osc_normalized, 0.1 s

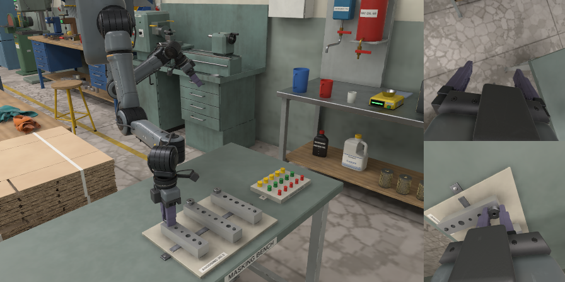R 120 -682 881, 1 0 -100, -25 97 0, 24. L 430 202 1085, 57 0 -82, 0 -100 0, 94. Base. Camera 11 -1596 1526, 24 89 -39, 96 -27 -2

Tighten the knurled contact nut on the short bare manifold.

[-0.003, 0.005, 0.000, 0.003, 0.002, -0.350, 1.00, 0.000, 0.000, 0.000, 0.000, 0.000, 0.000, -1.00, 0.000, 0.000, 0.000]
